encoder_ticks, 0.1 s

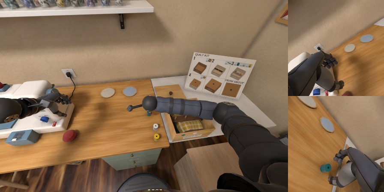R joints 57 30 -82 104 21 -88 70, 531 -104 77, 0 -20 -98, 100 1 0, 50, tips 15 14 124, 24 79 125, 6 80 125, -10 40 66, -21 39 60. L joints 33 84 -39 126 53 -51 53, 488 324 226, 13 -14 -98, -99 1 -14, 54, tips 15 -12 125, 21 -81 125, 4 -81 125, -13 -82 122, -28 -84 109. Torso joints 698. Base. Head -8 48. Camera 128 -11 658, 66 -9 -74, -14 -99 0
2693,2385,1120,3237,2291,1052,2843,50,15,14,124,24,79,125,6,80,125,-10,40,66,-21,39,60,2419,2998,1601,3486,2654,1470,2650,54,15,-12,125,21,-81,125,4,-81,125,-13,-82,122,-28,-84,109,698,0,0,2048,1957,2593

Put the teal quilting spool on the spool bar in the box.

2686,2381,1101,3214,2280,1078,2855,51,15,14,124,24,79,125,6,80,125,-10,40,66,-21,39,60,2421,2998,1602,3487,2657,1467,2649,54,15,-12,124,21,-82,125,4,-82,125,-13,-82,122,-28,-84,109,697,0,0,2048,1958,2593
